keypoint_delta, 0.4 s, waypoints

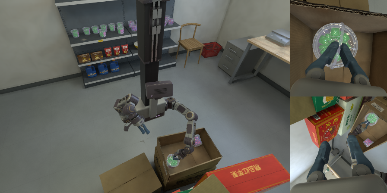R 2 848 509, 56 70 -44, -55 71 44, 34. L 258 1332 538, -55 83 -4, -7 1 100, 0. Base. Camera 1944, 0 72 70, 100 0 0

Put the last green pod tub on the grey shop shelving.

R500500500 L514324530502497444518498448 B500500500
